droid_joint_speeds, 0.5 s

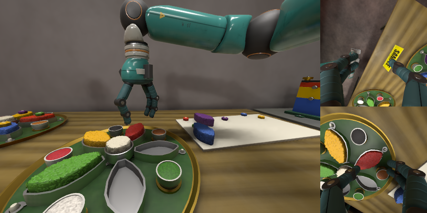R joints 103 44 -63 101 -94 97 -48, 483 -45 77, 1 1 -100, 60 -80 0, 61, tips 0 -40 146, 12 39 146, -12 38 147. L joints 105 131 -76 130 -70 85 33, 304 442 153, 0 1 -100, 99 17 0, 70, tips 0 44 145, 12 -43 146, -12 -43 147. Torso joints 394. Base. Camera 187 -25 171, 94 -26 -23, -26 -96 0

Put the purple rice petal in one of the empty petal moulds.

[-0.25, 0.67, 0.16, 0.11, 0.10, -0.04, -0.12, 0.51, 0.000, 0.000, 0.000, 0.000, 0.000, 0.000, 0.000, 0.000, 0.000, 0.00, 0.00, 0.00, 0.00, 0.00, 0.00, 0.00, 0.45, 0.000, 0.000, 0.000, 0.000, 0.000, 0.000, 0.000, 0.000, 0.000, 0.000, 0.000, 0.000, 0.000]
